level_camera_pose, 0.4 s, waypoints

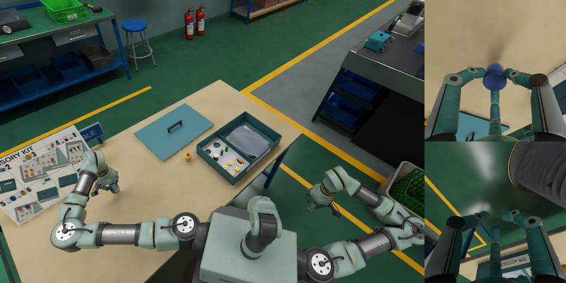R 500 912 408, 0 100 0, -97 0 24, 27, tips 0 -21 146, 19 11 147, -19 11 147. L -431 976 508, 1 100 4, -94 3 -34, 39, tips 0 26 147, 24 -14 146, -25 -15 146. Base. Camera 1062, 4 77 64, 100 -5 0
R625728352500600500403500524027t500500500i500500500m500500500 L392744377501600504406503466039t500500500i500500500m500500500 B500500500

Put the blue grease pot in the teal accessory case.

L428734394502600504406503466025t500495498i495503498m506504498
